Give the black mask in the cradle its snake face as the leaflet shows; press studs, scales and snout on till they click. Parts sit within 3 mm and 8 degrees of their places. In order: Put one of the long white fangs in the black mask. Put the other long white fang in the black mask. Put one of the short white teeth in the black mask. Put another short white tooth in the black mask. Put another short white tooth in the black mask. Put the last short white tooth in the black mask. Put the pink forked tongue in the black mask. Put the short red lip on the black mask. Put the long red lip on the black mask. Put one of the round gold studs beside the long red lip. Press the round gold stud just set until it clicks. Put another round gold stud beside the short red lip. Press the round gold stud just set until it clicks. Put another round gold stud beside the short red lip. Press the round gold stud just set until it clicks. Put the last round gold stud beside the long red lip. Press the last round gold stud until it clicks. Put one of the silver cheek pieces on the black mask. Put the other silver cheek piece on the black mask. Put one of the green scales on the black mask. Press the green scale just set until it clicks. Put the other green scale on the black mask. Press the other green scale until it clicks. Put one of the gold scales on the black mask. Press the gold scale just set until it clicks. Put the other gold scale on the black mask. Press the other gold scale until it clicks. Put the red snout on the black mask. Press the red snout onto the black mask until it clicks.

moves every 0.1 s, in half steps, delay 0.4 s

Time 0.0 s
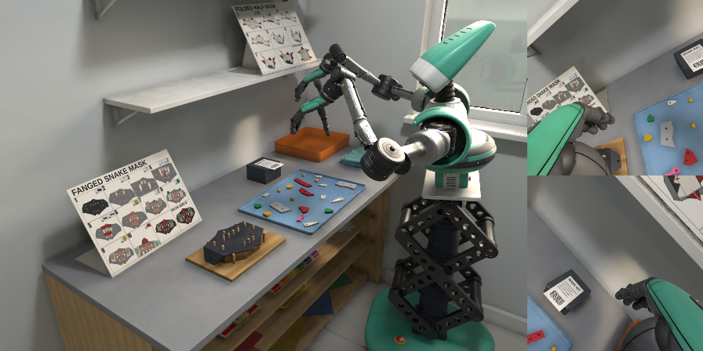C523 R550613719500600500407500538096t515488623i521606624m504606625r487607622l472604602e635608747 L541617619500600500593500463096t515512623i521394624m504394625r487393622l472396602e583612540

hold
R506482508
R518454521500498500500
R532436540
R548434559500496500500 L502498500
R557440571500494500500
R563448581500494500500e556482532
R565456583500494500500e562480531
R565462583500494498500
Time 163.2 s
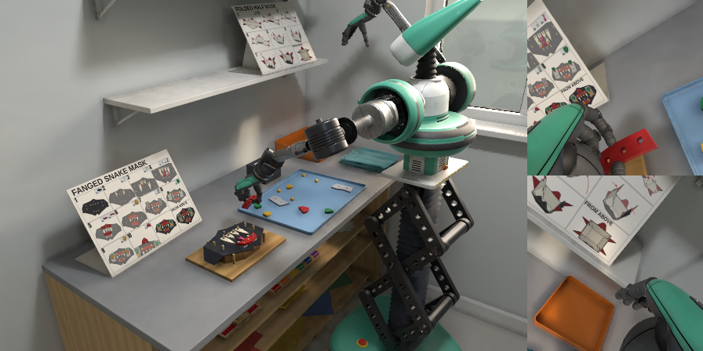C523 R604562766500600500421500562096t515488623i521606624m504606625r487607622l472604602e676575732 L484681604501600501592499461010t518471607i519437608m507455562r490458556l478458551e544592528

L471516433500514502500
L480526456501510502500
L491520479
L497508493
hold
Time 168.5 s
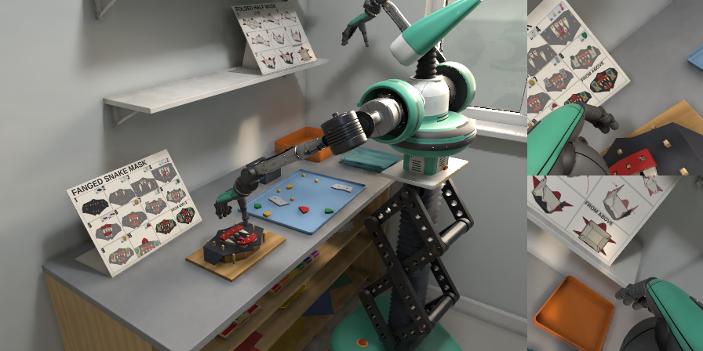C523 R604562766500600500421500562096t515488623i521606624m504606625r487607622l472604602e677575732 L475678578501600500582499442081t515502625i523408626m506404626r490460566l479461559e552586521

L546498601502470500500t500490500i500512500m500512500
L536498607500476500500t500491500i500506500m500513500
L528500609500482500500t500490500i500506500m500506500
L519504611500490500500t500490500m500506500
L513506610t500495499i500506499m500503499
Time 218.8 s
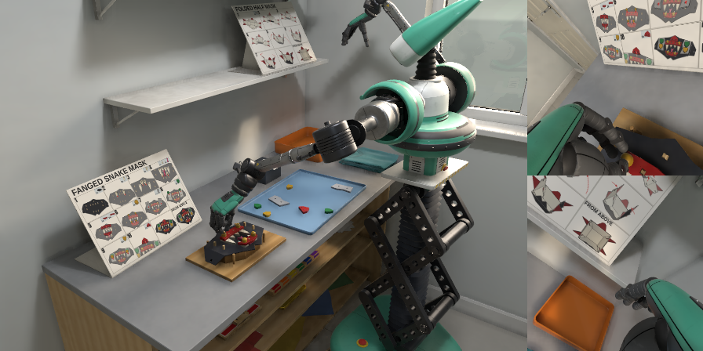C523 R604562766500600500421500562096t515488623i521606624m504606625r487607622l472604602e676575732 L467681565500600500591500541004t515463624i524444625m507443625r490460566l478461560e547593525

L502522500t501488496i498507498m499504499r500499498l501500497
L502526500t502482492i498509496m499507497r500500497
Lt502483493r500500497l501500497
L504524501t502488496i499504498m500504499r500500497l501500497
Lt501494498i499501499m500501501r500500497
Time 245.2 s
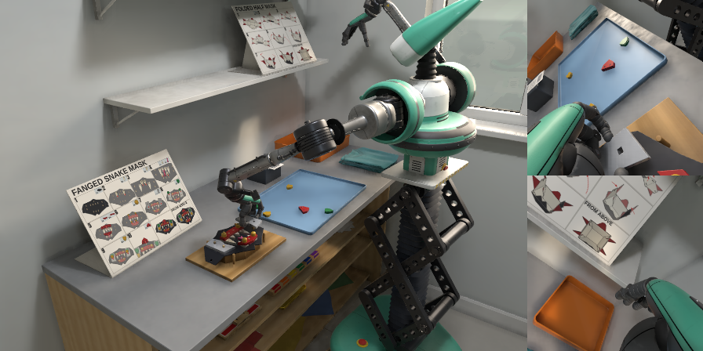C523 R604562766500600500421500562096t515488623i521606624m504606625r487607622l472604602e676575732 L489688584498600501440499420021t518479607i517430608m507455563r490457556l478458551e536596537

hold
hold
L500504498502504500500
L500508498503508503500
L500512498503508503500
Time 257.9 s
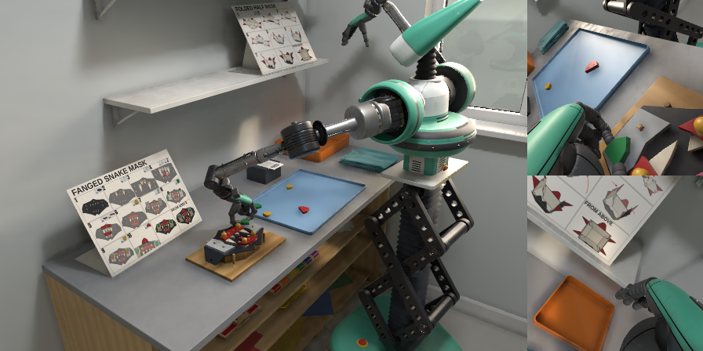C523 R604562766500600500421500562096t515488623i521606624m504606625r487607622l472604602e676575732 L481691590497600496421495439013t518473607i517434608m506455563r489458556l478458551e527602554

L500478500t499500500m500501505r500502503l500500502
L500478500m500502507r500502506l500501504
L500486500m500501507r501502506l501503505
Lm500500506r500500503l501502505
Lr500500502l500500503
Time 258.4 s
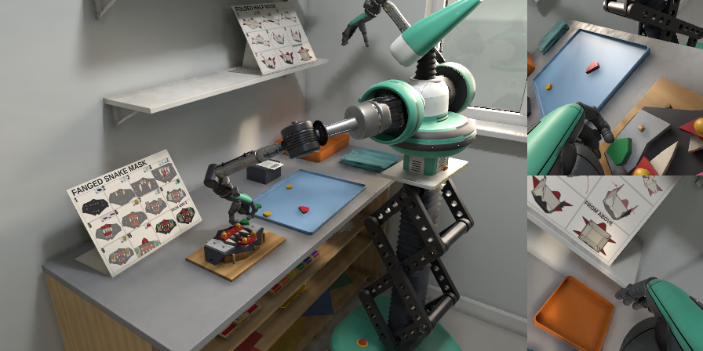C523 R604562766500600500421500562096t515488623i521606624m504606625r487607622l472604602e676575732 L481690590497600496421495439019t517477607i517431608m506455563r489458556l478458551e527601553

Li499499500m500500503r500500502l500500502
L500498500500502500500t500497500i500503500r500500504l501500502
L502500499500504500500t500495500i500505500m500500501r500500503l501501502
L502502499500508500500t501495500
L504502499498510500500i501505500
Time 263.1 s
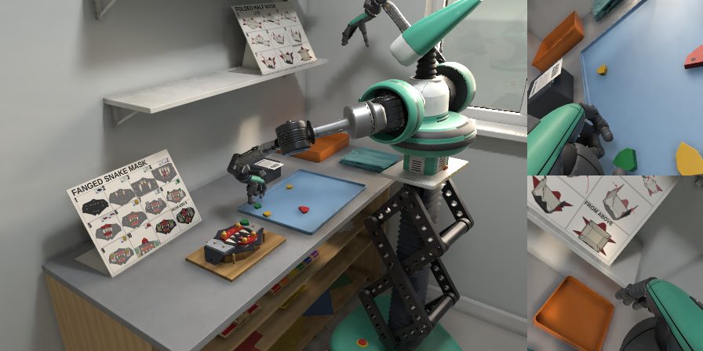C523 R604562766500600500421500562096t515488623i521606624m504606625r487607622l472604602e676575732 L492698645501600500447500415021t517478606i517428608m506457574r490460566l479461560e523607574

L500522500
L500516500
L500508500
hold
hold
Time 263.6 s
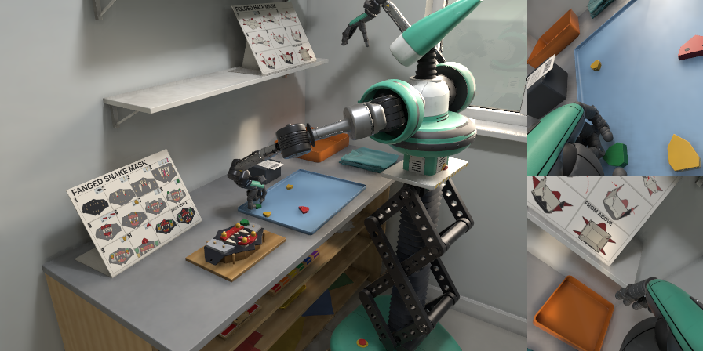C523 R604562766500600500421500562096t515488623i521606624m504606625r487607622l472604602e676575732 L492704644501600500446500416021t517478606i517428608m506457574r490460566l479461560e524610576

hold
Lt500495500i500504500
L502502499
Li500505500
Li500504500
L500500498i500504501
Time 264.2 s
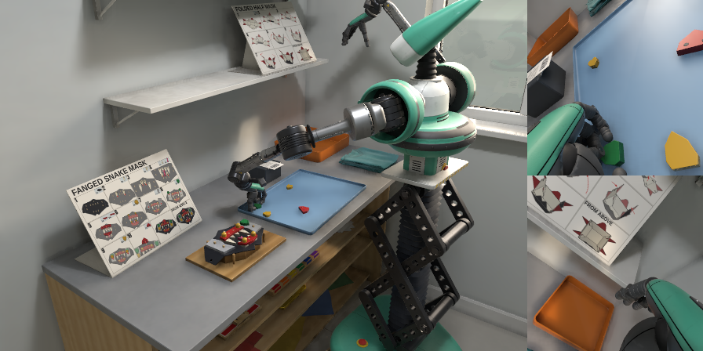C523 R604562766500600500421500562096t515488623i521606624m504606625r487607622l472604602e676575732 L492706644501600500446500416020t517478606i517429607m506457574r490460566l479461560e524612577

Lt500502500i500501500
L500494498t501497498i501504498m500500498r500500498l500499498
L500484498t501492497i502507496m500500497r500500497l501500497
L500470500t501490497i502508496m500500497l501500497
L500462500t500490497i501511496m500500497r500500497l501500497
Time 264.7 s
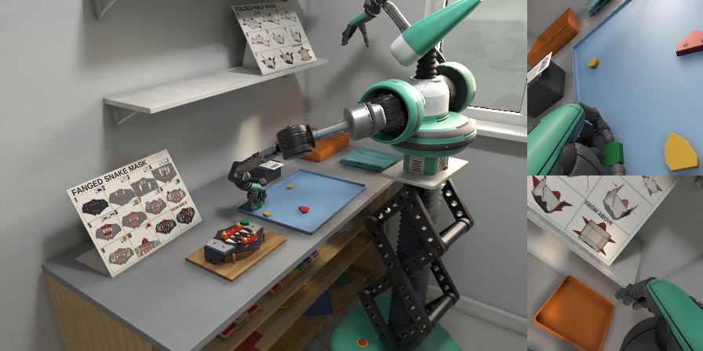C523 R604562766500600500421500562096t515488623i521606624m504606625r487607622l472604602e676575732 L492706644500600500446500416013t517474606i517434608m506457574r490460566l479461560e524612576

L500472500t500490497i501511496m500500497r500500497
Lt500489496m500500497l500500498
Lm500500497r500500497l500500498
hold
L500498498500498500500m500500497r500499497l500499498
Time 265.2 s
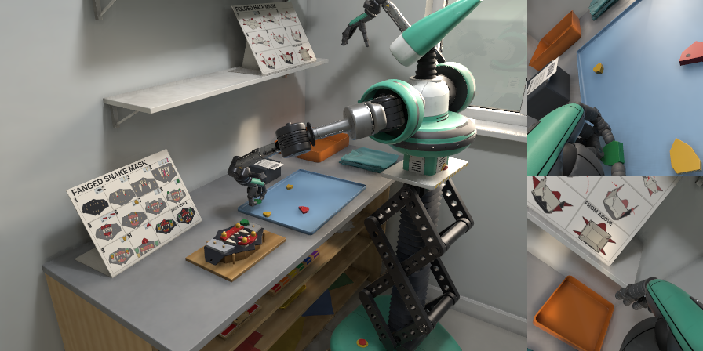C523 R604562766500600500421500562096t515488623i521606624m504606625r487607622l472604602e676575732 L492700644500600500446500416012t518473606i517435607m506457570r490460562l479461556e524608574

L498492491500490500500
L494484482500480500500m500500497r500499498l500499498
L490478471500470500500
L489474467500464498500
L487470466500462498500m500499499r499499499l500499499
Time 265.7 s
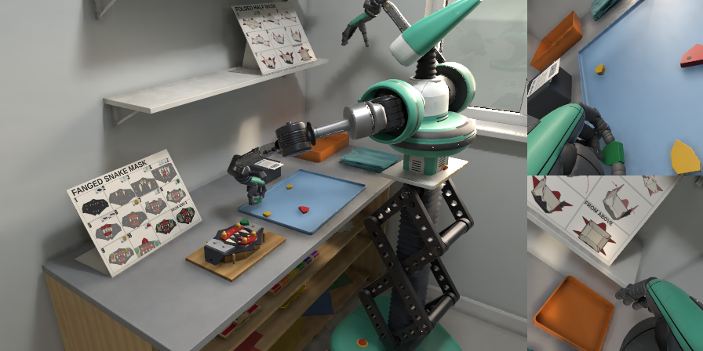C523 R604562766500600500421500562096t515488623i521606624m504606625r487607622l472604602e676575732 L492699644500600500447500415012t518473606i517434608m506456566r490460558l479460553e524608573

L487470466500462500500
L487470466499462498500e514470450
L487470466499462498500t500490496m500499500r500498499e515472454
L487472466498462500500e520478451
L488474464498462500500e518482457
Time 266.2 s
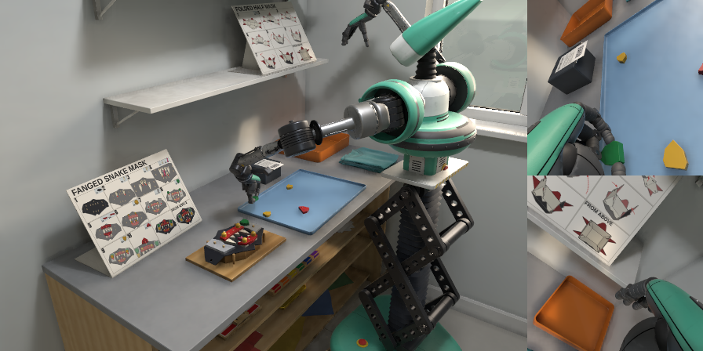C523 R604562766500600500421500562096t515488623i521606624m504606625r487607622l472604602e676575732 L489692636501600500475500403012t518473606i517434608m506456563r490459557l478459551e525603560

L488478464499462498500
L487478466500462500500
L487480466500462500500
L487482466498462500500
L487484466498462500500
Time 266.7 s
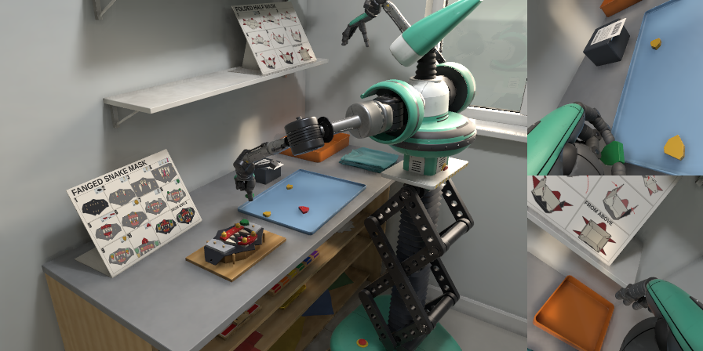C523 R604562766500600500421500562096t515488623i521606624m504606625r487607622l472604602e676575732 L486685627502600499510499401013t517473607i517435608m506455563r490457556l478458551e530596547

L487486468498462500500
L487488466498462500500
L487490466498462500500
L487492466498462500500
L487494466498462500500
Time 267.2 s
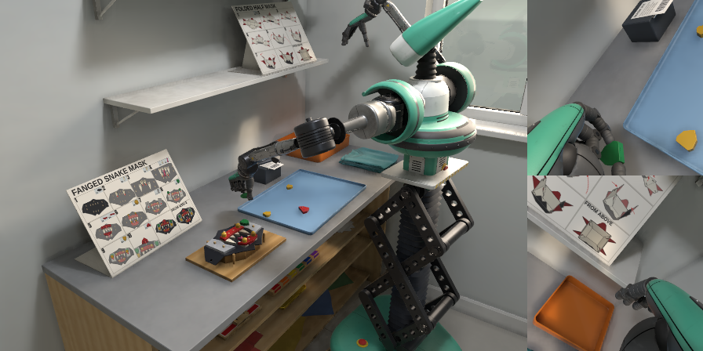C523 R604562766500600500421500562096t515488623i521606624m504606625r487607622l472604602e676575732 L482680618502600499544498410013t517473607i517435608m506455563r490457556l478458551e536594537

L487496466498460500500
L487496466498460500500
L487498466498462500500
L487500466498462500500
L487500466498462500500
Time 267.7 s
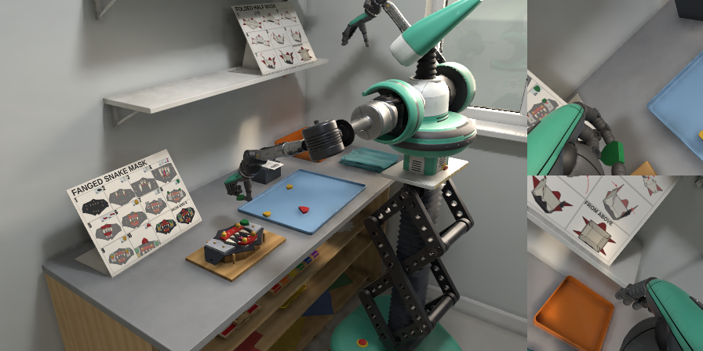C523 R604562766500600500421500562096t515488623i521606624m504606625r487607622l472604602e676575732 L479678609503600498572497431013t517473607i517435608m506455563r490457556l478458551e541594531

L487500466498462500500
L487500466496462499500
L487500466496462499500
L487500468498462500500
L486500466498462501500i502512494
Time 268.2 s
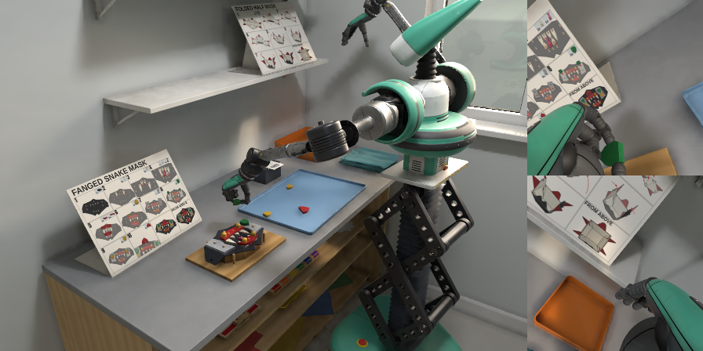C523 R604562766500600500421500562096t515488623i521606624m504606625r487607622l472604602e676575732 L475678599503600498592496461013t517473607i517435608m506455563r490457556l478458551e543594529

L486500466496462501500
L487500466496462499500
L487500466496462499500
L487500466496462501500
L487498466496462501500
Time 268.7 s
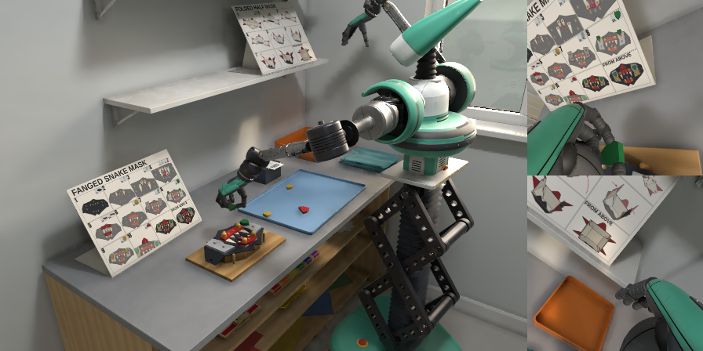C523 R604562766500600500421500562096t515488623i521606624m504606625r487607622l472604602e676575732 L472678590504600497600496496013t518473607i517435608m506455563r490457556l478458551e543594529

L487498466498462501500
L487500466498462500500
L486500466496462499500
L487500466496462499500
L487500466496462501500
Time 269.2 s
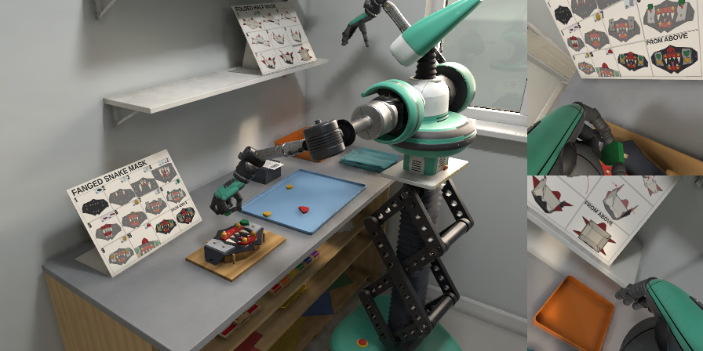C523 R604562766500600500421500562096t515488623i521606624m504606625r487607622l472604602e676575732 L468677581505600496595497531013t518473607i517435608m506455563r490457556l478458551e541594531

L487500468496462501500
L487500466496462501500
L487502466496462501500
L486502466496462501500e480496522
L486504466498462501500e482496524
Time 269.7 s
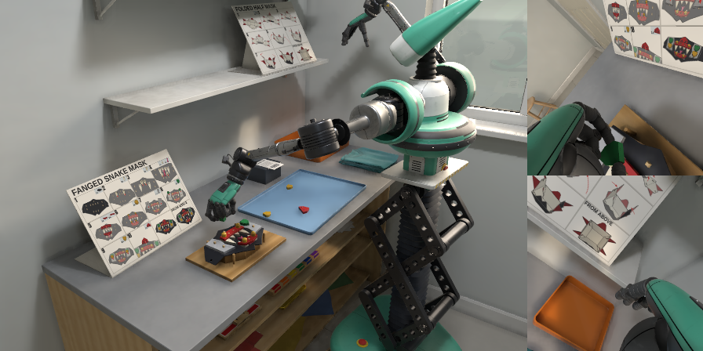C523 R604562766500600500421500562096t515488623i521606624m504606625r487607622l472604602e676575732 L465678572506600495578498562013t518473607i517435608m506455563r490457556l478458551e538594534

L486506466498462501500e481498526
L489516467496464499500
L488520472496468501500
L492534482498480501500
L497544493498492500500
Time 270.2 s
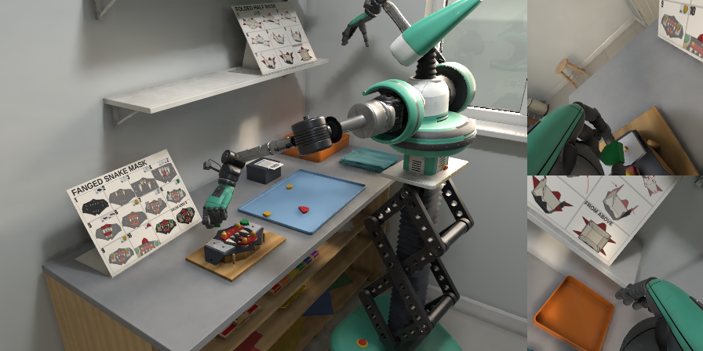C523 R604562766500600500421500562096t515488623i521606624m504606625r487607622l472604602e676575732 L461678563506600495551501586013t518473607i517435608m506455563r490457556l478458551e534594540

L500530498
L500510500500500500500
hold
hold
L502502499501498502500
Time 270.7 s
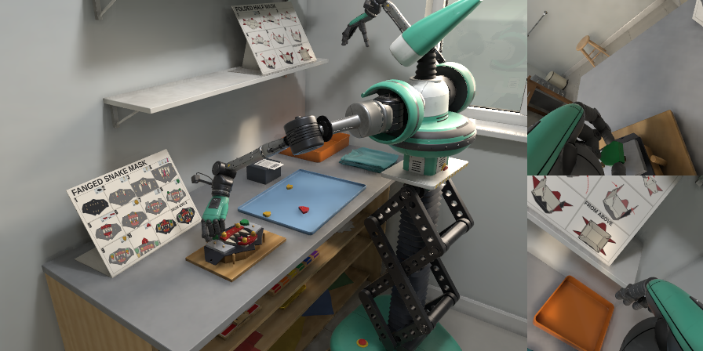C523 R604562766500600500421500562096t515488623i521606624m504606625r487607622l472604602e676575732 L459687558508600494534503594013t518473607i517435608m506455563r490457556l478458551e529596548

L504506499503498503500
hold
hold
L500500500
hold
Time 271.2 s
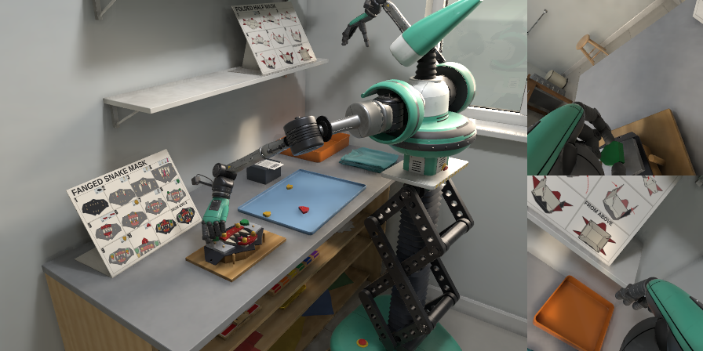C523 R604562766500600500421500562096t515488623i521606624m504606625r487607622l472604602e676575732 L460688557507600495533503594013t518473607i517435608m506455563r490457556l478458551e529596548

Lt499490496
L500502500
L500506498500498500500
L500512498
L500514500
L500510500
L500506500
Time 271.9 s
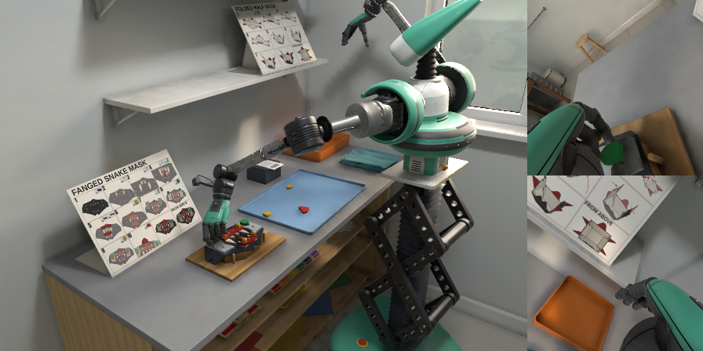C523 R604562766500600500421500562096t515488623i521606624m504606625r487607622l472604602e676575732 L460689557506600496533502594013t517473607i517434608m506455563r490457556l478458551e529597548

hold
hold
hold
Lt500493497i502509495
L500500500t500498499i501503499
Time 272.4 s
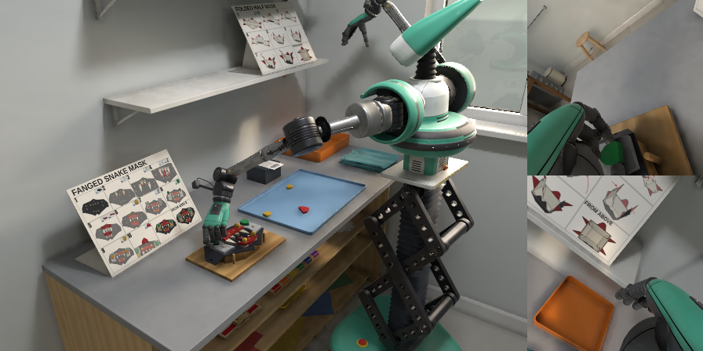C523 R604562766500600500421500562096t515488623i521606624m504606625r487607622l472604602e676575732 L460691557506600496532502595013t517472607i517434608m506455563r490457556l478458551e529597549

Lt500501500i500499500
Lt500502500
Lt499503500i499498500
Lt499503500i499498500
L502492500t499503500i499497500
L502482500i500498500
L500478498
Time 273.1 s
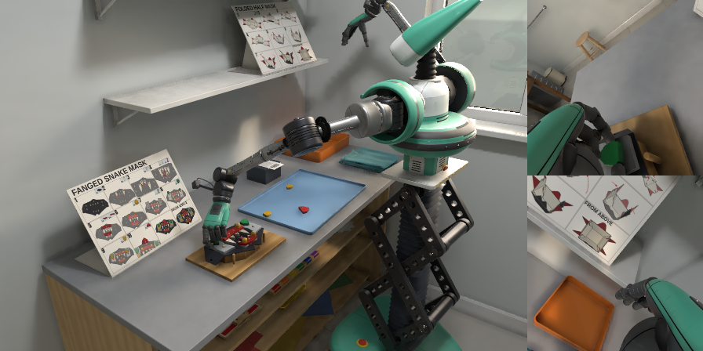C523 R604562766500600500421500562096t515488623i521606624m504606625r487607622l472604602e676575732 L460691557506600496532502595015t517474606i517433608m506455563r490457556l478458551e529597549

L500480498t501500500m500501505r500502504l500501504
L500488500t501499500m500500506l500501503
Lm500500506r500502507l501502506
Lm500500506r500500504l500500503
Lm500501505r500500502l500500503
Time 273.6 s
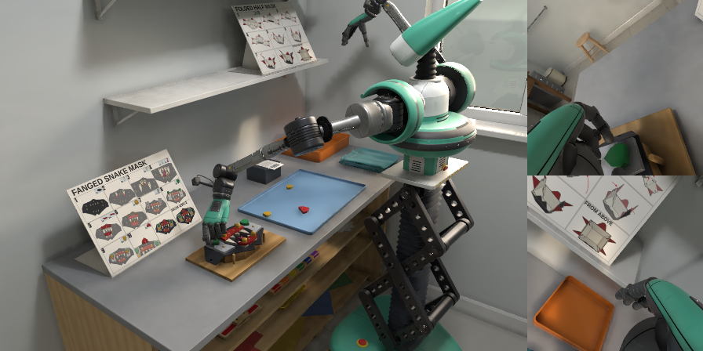C523 R604562766500600500421500562096t515488623i521606624m504606625r487607622l472604602e676575732 L460688557506600496532502595020t516477606i517430608m506455563r490457556l478458551e529597548

Lt500497500i500503500m500501504r500501504l501501503
L502500499500496502500t501495500i501505500l501501503
L502500499500492502500i501505500
L500500498498492500500i501505500
L500502498498492500500t500498500i500505500
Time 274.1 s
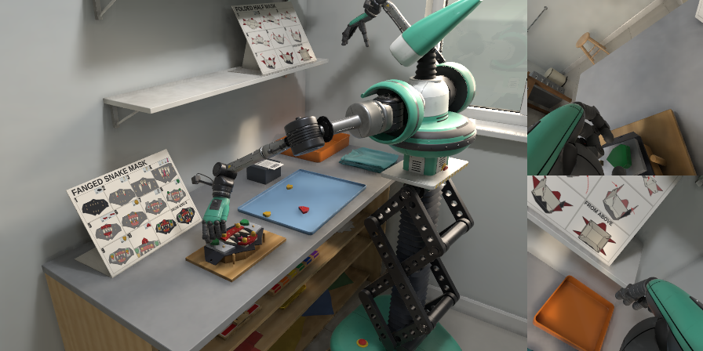C523 R604562766500600500421500562096t515488623i521606624m504606625r487607622l472604602e676575732 L460687557506600496532502595018t517476606i517430608m506456573r490459563l478460557e530596547

L500502500500490500500i500505500
L500502500500490500500t500498500i500505500
L500500498500490500500t500497500i501505500
L502500499500490500500t500496500i501506500
L502502499500492500500t500496500i501506500
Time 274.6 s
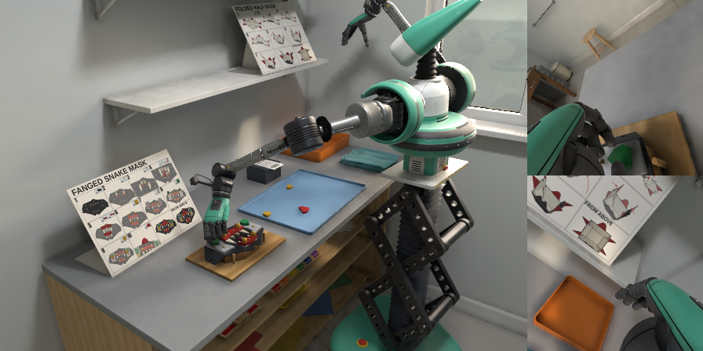C523 R604562766500600500421500562096t515488623i521606624m504606625r487607622l472604602e676575732 L460687557506600495526503597008t517471607i518438608m506456574r490460566l479461560e529597548

L500502498498492501500t500496500i500506500
L500504498t500497499i500504499
L500506500500498500500t500497500
L500510500t500497500
L500514500t500496500
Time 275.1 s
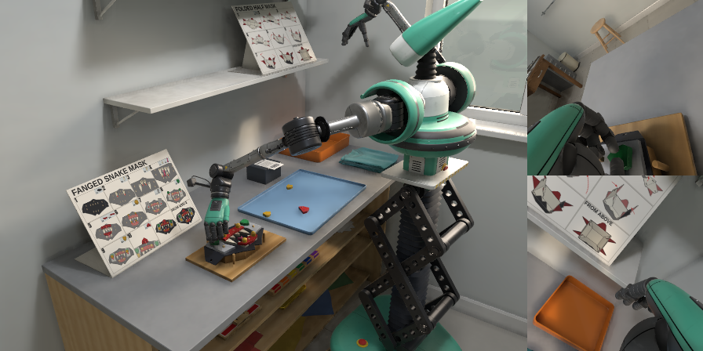C523 R604562766500600500421500562096t515488623i521606624m504606625r487607622l472604602e676575732 L460688557506600496517503598000t517466607i519446609m506456574r490460566l479461560e528597550

L502520500t500496500
L500524500
Lt500497501
L500522500
Lt500497501
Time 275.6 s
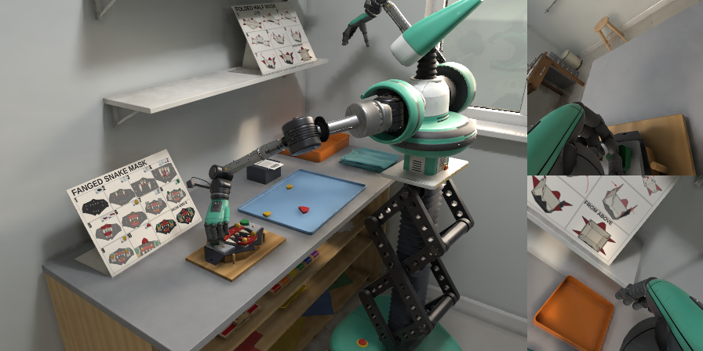C523 R604562766500600500421500562096t515488623i521606624m504606625r487607622l472604602e676575732 L460689557505600495515504599000t517462606i519448607m506456574r490460566l479461560e528598552

hold
L500516498t501500501i500499502
L500490498t500504502i499495502
L501462502500502498500t500510500i498487502
L512442528500512498500t499515500i497483500
L530442554502524499500t499514501
L543460578502532500500t500510502e509480478
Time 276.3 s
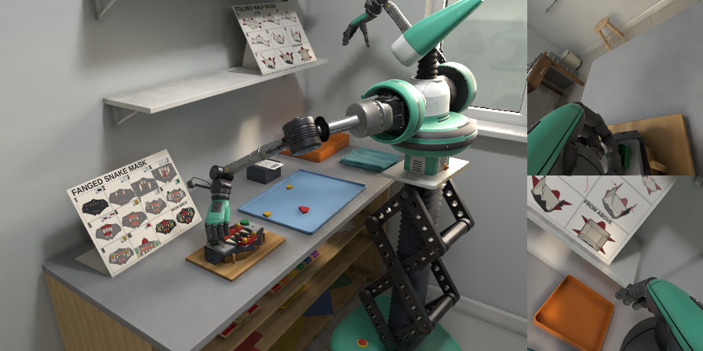C523 R605562766500600500421500562096t515488623i521606624m504606625r487607622l472604602e676575732 L460689557505600495515504599000t517459606i519448606m506456574r490460566l479461560e527598552

L547482589502536500500t500504500i500497500
L545496595502538499500i500499500
L546502593505538497500
L546500593504540499500
L546498591504540501500
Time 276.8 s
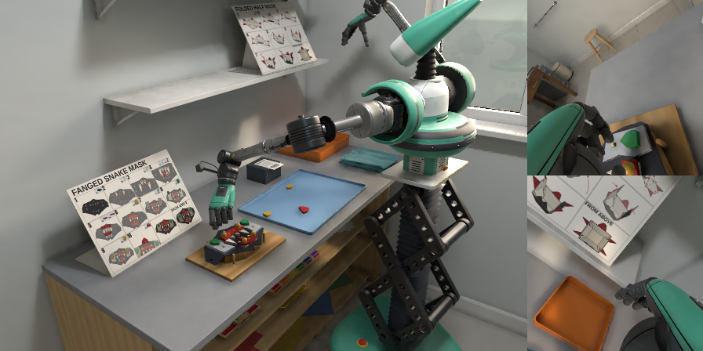C523 R604562766500600500421500562096t515488623i521606624m504606625r487607622l472604602e676575732 L466678567505600495530503595018t516476607i517430608m506456574r490460566l479461560e531594545

L548498594502538500500
L548500594502538499500
L546500593502538499500e484494531
L544500593504538499500e483492537
L546500591504538501500
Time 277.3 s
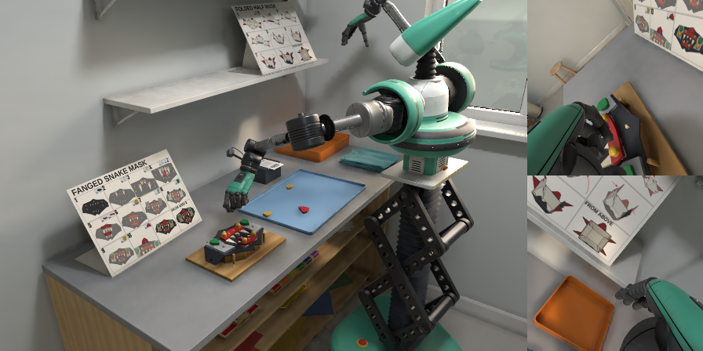C523 R604562766500600500421500562096t515488623i521606624m504606625r487607622l472604602e676575732 L478677592504600496562501579019t517477607i517429608m506456574r490460566l479461560e530593546

L546500591502538500500
L546498591502540500500
L546500593502540500500
L546504593502538500500e486500558
L546508593504538499500e488494561
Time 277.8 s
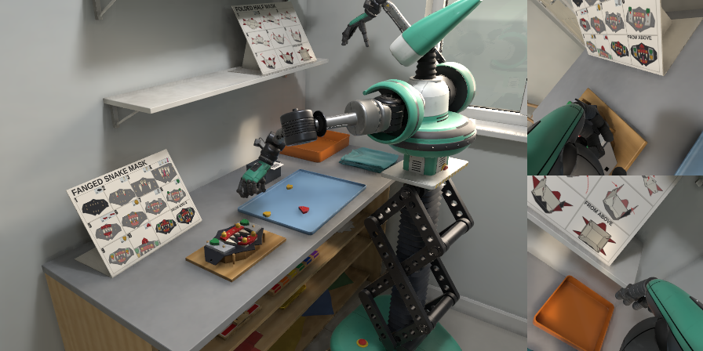C523 R604562766500600500421500562096t515488623i521606624m504606625r487607622l472604602e676575732 L490677617503600497585499552019t517477607i517429608m506456574r490460566l479461560e526593555

L546514591504538501500
L546522591502538500500
L546530593502538500500
L544538593502538500500e502518570
L544546591502538500500e507520576
